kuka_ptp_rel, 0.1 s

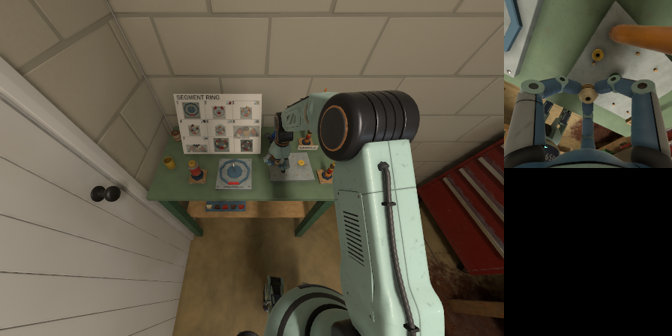R joints -19 43 85 -3 46 93, 532 189 71, 0 1 -100, 29 -96 -1, 22, tips 0 -19 131, 17 9 132, -17 9 132. Torso joints 292. Base. Camera 43 223 713, 57 10 -82, 18 -98 0

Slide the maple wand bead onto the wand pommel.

PTP_REL {A1 0.90, A2 -1.79, A3 0.58, A4 0.19, A5 1.17, A6 -1.05}
GRIP(7.1)
